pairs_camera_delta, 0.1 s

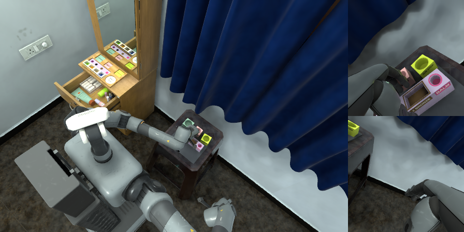R 227 478 1188, -12 50 86, 84 -41 35, 96, tips 17 -13 122, 29 106 123, 6 107 125, -18 107 121. L 104 135 1393, -11 50 86, -64 63 -45, 54, tips 17 -12 123, 27 -82 125, 6 -82 125, -13 -40 67. Base. Camera 1365, 11 -50 -86

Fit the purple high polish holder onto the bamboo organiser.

R: position x=+0 y=+0 z=+0 | L: position x=-1 y=+2 z=+3 rotation rx=+0.0 ry=+0.1 rz=+0.0 grip=+1 thumb thumb_x=+0 thumb_y=+0 thumb_z=+0 index index_x=+0 index_y=+0 index_z=+0 middle middle_x=+0 middle_y=+0 middle_z=+0 ring ring_x=+0 ring_y=+0 ring_z=-1 | base forward=+0 left=+0 turn_left=+0.0
